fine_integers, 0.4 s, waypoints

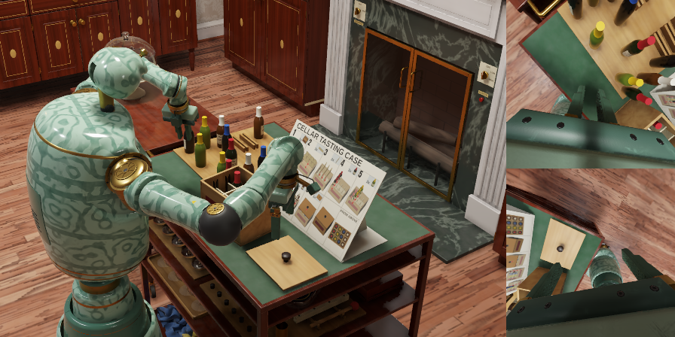R 420 -382 1040, 0 0 -100, -72 -70 0, 110. L 397 275 983, 17 17 -97, 71 -71 0, 22. Base. Camera -287 -1653 2072, 38 77 -51, 90 -44 0
41988,-38211,103970,-28910,12237,77,11000,39653,27481,98316,-27969,-11584,-3440,2209,0,0,0

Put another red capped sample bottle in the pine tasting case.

41985,-38238,103958,-28907,12237,80,11000,52989,28869,98057,-30579,-5352,-2142,3609,1,3,-2
